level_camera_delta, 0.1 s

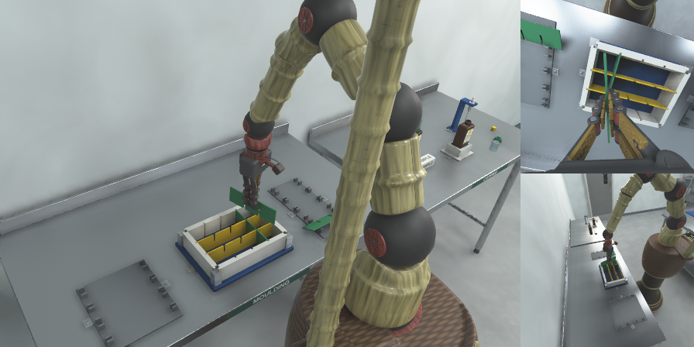R 32 900 1083, -1 100 2, -58 1 -82, 3. Base. Camera 1052, 4 59 81, 100 -6 0

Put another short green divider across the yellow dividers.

R474504470500520501497 B500500500
